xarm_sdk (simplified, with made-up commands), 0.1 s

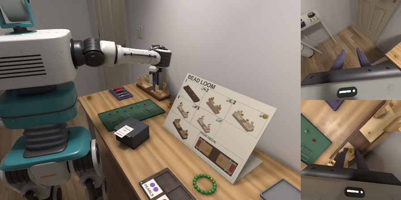R 398 -590 51, 0 0 -100, 83 -56 0, 35. L 516 262 314, 69 -14 -71, -20 -98 0, 46. Camera -737 -292 586, 86 -19 -47, -23 -97 -2
right.set_servo_cartesian([398.3, -590.2, 51.1, 179.8, 0.0, 55.7])
right.set_gripper_position(231)
left.set_servo_cartesian([516.0, 261.9, 313.7, 179.8, -44.9, -11.2])
left.set_gripper_position(308)

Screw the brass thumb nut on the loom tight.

right.set_servo_cartesian([398.4, -590.1, 51.3, 179.8, 0.0, 82.7])
left.set_servo_cartesian([516.0, 261.8, 313.6, 179.8, -44.9, -11.1])
